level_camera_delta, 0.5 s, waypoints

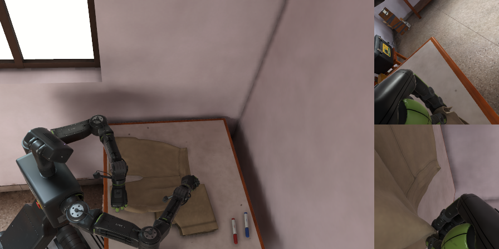R 235 1589 867, 59 79 16, -18 -6 98, 0, tips 17 38 123, 20 53 126, 4 46 125, -12 47 121, -28 49 110. L -156 1550 712, 0 100 3, -10 -3 99, 1, tips 14 -36 124, 22 -51 126, 6 -53 126, -13 -47 122, -27 -49 109. Base. Camera 1673, 10 77 63, 99 -13 0

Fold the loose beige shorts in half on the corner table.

R495485525498500500500t500513495i499489496m501495497r500500500l500501500 L490450550499495501499t507461479i497522489m499511494r500500500l500500500 B500500500
